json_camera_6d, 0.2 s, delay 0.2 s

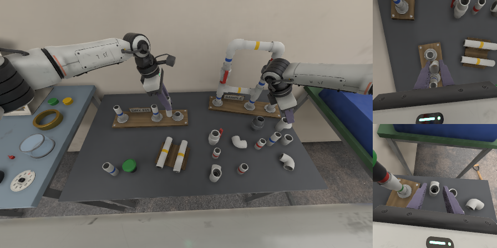R 438 -38 600, 60 49 63, -5 81 -58, 49. L -78 -84 608, 26 56 79, 4 81 -59, 26. Base. Head -2 54. Camera 568, 0 -58 -81
{"right": {"position": [0.438, -0.038, 0.600], "rotation": [0.797, -0.319, -0.512, -0.051, 0.810, -0.584], "gripper": 0.049}, "left": {"position": [-0.078, -0.084, 0.608], "rotation": [0.965, -0.180, -0.189, 0.036, 0.810, -0.586], "gripper": 0.026}, "base": [0.000, 0.000, 0.000], "head": [-0.039, 0.950]}

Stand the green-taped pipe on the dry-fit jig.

{"right": {"position": [0.455, -0.003, 0.647], "rotation": [0.797, -0.310, -0.519, -0.060, 0.813, -0.579], "gripper": 0.050}, "left": {"position": [-0.042, -0.095, 0.625], "rotation": [0.967, -0.177, -0.185, 0.036, 0.809, -0.586], "gripper": 0.000}, "base": [0.000, 0.000, 0.000], "head": [-0.039, 0.949]}
